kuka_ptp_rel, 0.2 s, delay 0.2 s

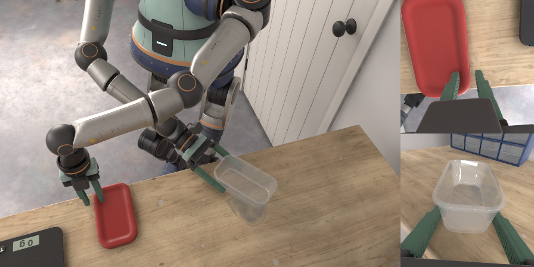R joints 67 -17 -114 63 -61 -8 -41, 361 341 18, 14 94 -31, 99 -14 0, 76. L joints 77 -4 -72 35 60 -89 82, 593 58 30, 8 9 -99, 71 -70 -1, 26. Torso joints 381. Camera 791 478 807, -53 -28 -80, -47 88 0

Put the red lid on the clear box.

R: PTP_REL {A1 0.06, A2 -0.02, A3 -0.06, A4 0.02, A5 0.10, A6 -0.05, A7 -0.01}
R: GRIP(67.2)
L: PTP_REL {A1 -0.02, A2 0.19, A3 0.02, A4 0.44, A5 0.00, A6 -0.16, A7 0.20}
